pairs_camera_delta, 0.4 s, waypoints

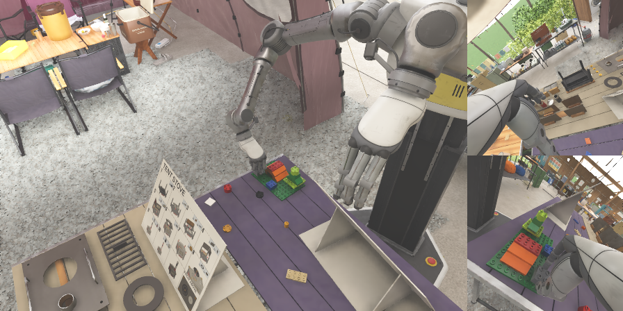R 102 57 1443, 8 74 66, 54 52 -65, 15, tips 15 28 134, 16 70 135, 7 48 67, -11 46 60. L 218 30 589, 8 74 67, 68 -53 51, 104, tips 9 10 133, 25 -112 135, 7 -113 135, -11 -113 131. Base. Camera 1057, -7 -74 -67

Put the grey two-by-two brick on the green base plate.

R: position x=+2 y=+6 z=-7 rotation rx=+0.1 ry=-1.2 rz=-1.4 grip=-14 thumb thumb_x=+1 thumb_y=+18 thumb_z=-5 index index_x=+2 index_y=-16 index_z=-5 middle middle_x=+0 middle_y=+0 middle_z=+0 ring ring_x=+0 ring_y=-1 ring_z=+1 | L: position x=+0 y=+1 z=+0 rotation rx=+0.0 ry=-0.1 rz=+0.0 | base forward=+0 left=+0 turn_left=+0.0
